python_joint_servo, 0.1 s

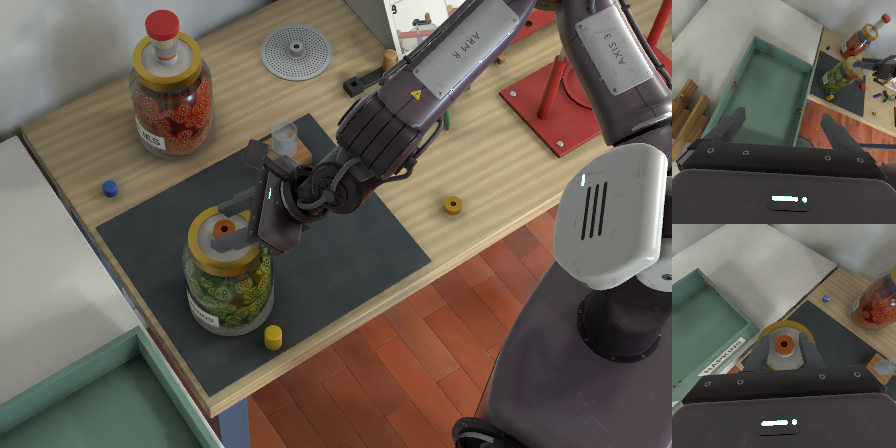R joints 116 28 -112 118 -49 -23 -32, 528 15 207, 63 33 -71, 47 -89 0, 42. L joints 92 142 -48 135 -76 47 -78, 262 419 353, 63 -27 -73, -13 -96 25, 110. Torso joints 751. Base. Camera 42 554 1433, 26 -44 -86, -82 -57 4
right.servo_j([2.021, 0.494, -1.953, 2.051, -0.851, -0.408, -0.557])
right.gripper.move(0.042)
left.servo_j([1.608, 2.485, -0.838, 2.349, -1.319, 0.816, -1.361])
left.gripper.move(0.110)
torso.move(0.751)
base.move(0.000, 0.000, 0.000)

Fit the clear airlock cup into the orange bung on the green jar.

right.servo_j([2.038, 0.504, -1.939, 2.065, -0.871, -0.392, -0.545])
left.servo_j([1.608, 2.486, -0.838, 2.350, -1.319, 0.817, -1.361])
